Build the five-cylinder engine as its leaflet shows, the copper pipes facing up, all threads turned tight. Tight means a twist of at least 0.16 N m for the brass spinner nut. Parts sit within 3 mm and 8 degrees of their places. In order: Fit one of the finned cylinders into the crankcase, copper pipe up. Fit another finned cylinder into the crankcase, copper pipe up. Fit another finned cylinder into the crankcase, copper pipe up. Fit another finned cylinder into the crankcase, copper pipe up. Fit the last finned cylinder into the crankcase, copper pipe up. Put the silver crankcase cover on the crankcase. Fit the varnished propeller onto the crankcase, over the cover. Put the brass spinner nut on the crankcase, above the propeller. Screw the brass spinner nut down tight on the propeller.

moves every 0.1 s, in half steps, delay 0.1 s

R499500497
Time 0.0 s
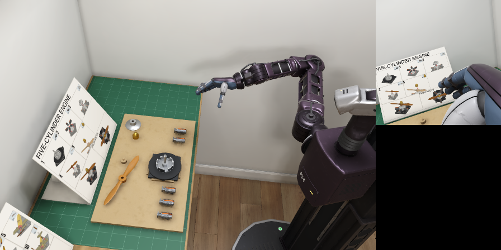C547 R530712481445553435420489559080t513490603i518589604m503590605r489590602l476588586e633705523

R499496497
R499490497e500492500
R499480497e500480500
R499470497e503466499
R499462497e500460500
R499452497e500456500
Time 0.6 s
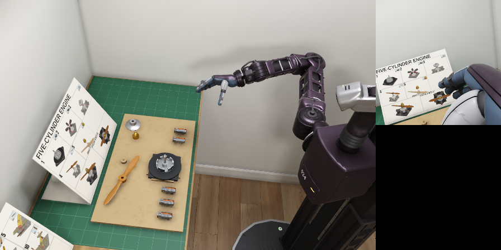C547 R530708481445553435420489559080t513490603i518589604m503590605r489590602l476588586e633699523

R499444497e500450500
R499444497e500448500
R499448497e500450500
R497450496e500450500
R497458496e500456500
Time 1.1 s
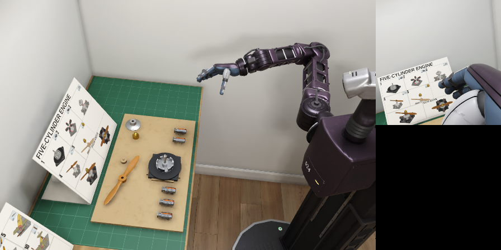C547 R530694481445553435420489559080t513490603i518589604m503590605r489590602l476588586e633686523

R499458497e500458500
R499456497e502456501
R499452497e500452500
R500452496e500452500
R500452496e500452500
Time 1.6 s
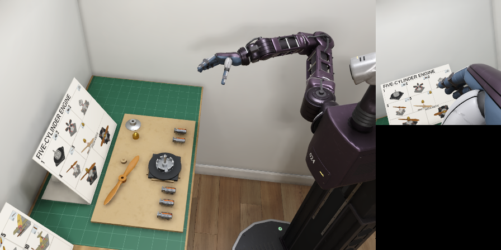C547 R530682481445553435420489559080t513490603i518589604m503590605r489590602l476588586e633675523

R499454497e500452500
R499450497e500450500
R499450497e500450500
R497452496e500450500
R497454496e500452500
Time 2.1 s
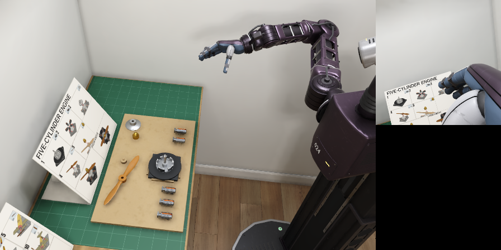C547 R530670481445553435420489559080t513490603i518589604m503590605r489590602l476588586e633662523

R499454497e500454500
R499452497e503452499
R499458497e500458500
R499456497e500456500
R498456495e500454500
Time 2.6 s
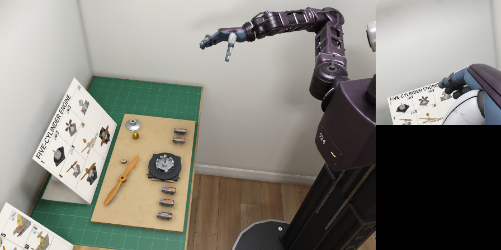C547 R530659481445553435420489559080t513490603i518589604m503590605r489590602l476588586e633651523

R498462495e500454500
R497472496e500464500
R499482497e503476499
hold
hold
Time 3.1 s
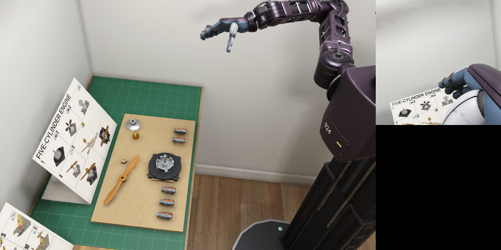C547 R530651481445553435420489559080t513490603i518589604m503590605r489590602l476588586e633643523

hold
hold
B501500500
B508501500
B522504500
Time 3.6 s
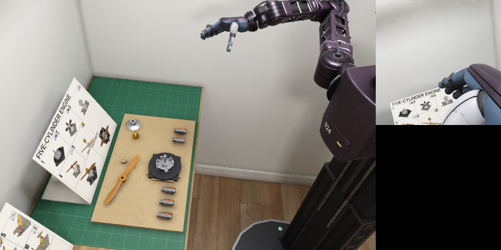C547 R529651481445552435420489559080t513490603i518589604m503590605r489590602l476588586e632643522

B537506501
B549508501
B555509501
B556510501
B552509501
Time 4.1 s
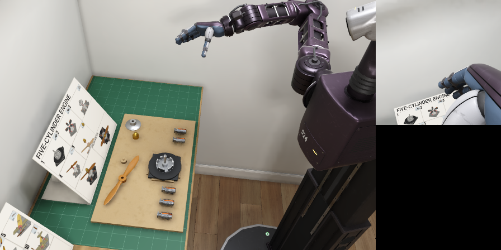C547 R503652470446553435419489558080t513490603i518589604m503590605r489590602l476588586e607644512

B543507501
B530505500
B514502500
hold
hold
